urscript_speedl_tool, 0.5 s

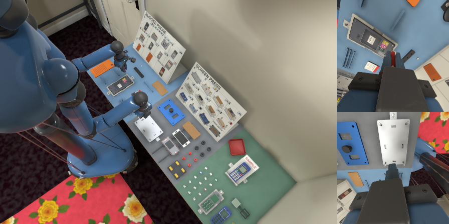R -140 1271 530, 0 100 -1, -68 -1 -73, 0. L -297 1305 887, 0 100 0, 46 0 89, 14. Base. Camera 1407, 0 92 40, 100 0 0

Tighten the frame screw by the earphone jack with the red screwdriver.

speedl(in_tool([0.000, 0.000, 0.000, 0.00, 0.00, 0.00]), a=5) # right
rq_move(254) # right
speedl(in_tool([0.001, -0.001, 0.001, 0.00, 0.00, -0.89]), a=5) # left
rq_move(254) # left
set_base([0.000, 0.000, 0.000])
